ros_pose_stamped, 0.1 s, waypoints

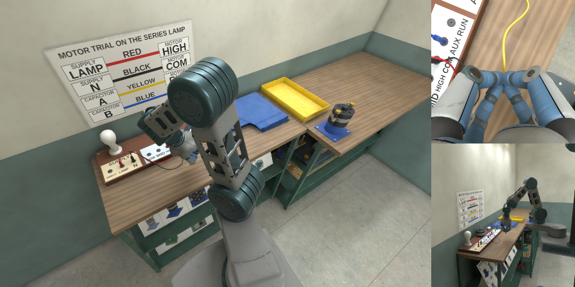R 529 -26 100, 21 -39 -89, -92 22 -32, 3, tips 0 -9 155, 9 0 155, 0 14 157, -12 0 157. Base. Camera 11 128 750, 60 -29 -74, -44 -90 0
pose: {position: {x: 0.5290, y: -0.0258, z: 0.1003}, orientation: {x: 0.582, y: -0.780, z: 0.228, w: 0.033}}
gripper: {position: 0.0034}
thumb: {thumb_x: 0.0000, thumb_y: -0.0086, thumb_z: 0.1554}
index: {index_x: 0.0085, index_y: 0.0000, index_z: 0.1553}
middle: {middle_x: 0.0000, middle_y: 0.0138, middle_z: 0.1568}
ring: {ring_x: -0.0124, ring_y: 0.0000, ring_z: 0.1574}
base: {forward: 0.0000, left: 0.0000, turn_left: 0.000}

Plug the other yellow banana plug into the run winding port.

pose: {position: {x: 0.5749, y: -0.0566, z: 0.1130}, orientation: {x: 0.664, y: -0.646, z: 0.375, w: -0.006}}
gripper: {position: 0.0000}
thumb: {thumb_x: 0.0000, thumb_y: 0.0038, thumb_z: 0.1480}
index: {index_x: -0.0124, index_y: 0.0000, index_z: 0.1414}
middle: {middle_x: 0.0000, middle_y: -0.0102, middle_z: 0.1418}
ring: {ring_x: 0.0121, ring_y: 0.0000, ring_z: 0.1419}
